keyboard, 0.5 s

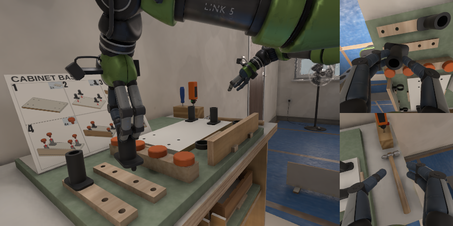R 327 70 982, -39 71 59, 79 -6 61, 43, tips 0 -31 145, 12 30 146, -12 30 146. L -93 95 351, 1 100 -3, -58 3 82, 24, tips 0 19 144, 12 -21 146, -12 -23 146. Base. Camera 1077, -1 18 98, 100 6 0

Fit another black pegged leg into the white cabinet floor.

L> d59 f1 w123 k1 e38 j1 x15 thumb 0 -5 -3 index 0 5 -2 middle 0 6 -3
